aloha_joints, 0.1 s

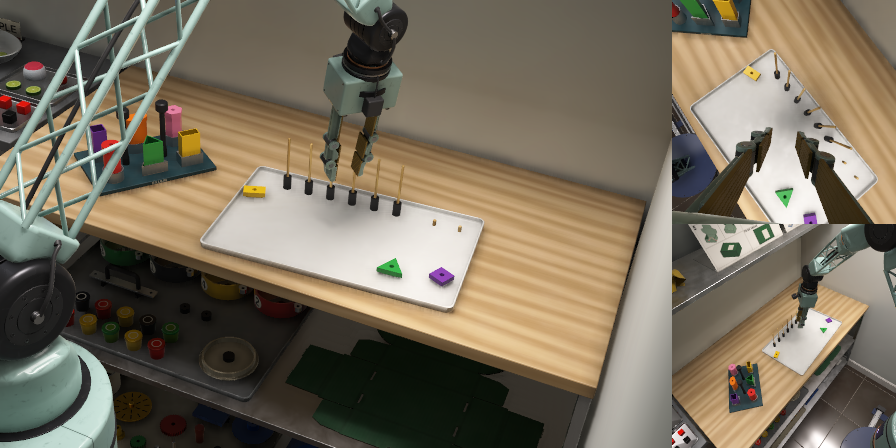R joints 16 37 102 16 37 -78, 807 -169 1009, 12 14 -98, 76 -65 0, 47. Torso joints 151. Base. Camera -692 -731 1987, 76 29 -57, 40 -91 7
[0.287, 0.650, 1.785, 0.281, 0.654, -1.364, 0.27, 0.151, 0.000, 0.000, 0.000]

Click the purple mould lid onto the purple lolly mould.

[0.351, 0.663, 1.772, 0.263, 0.672, -1.469, 0.27, 0.151, 0.000, 0.000, 0.000]
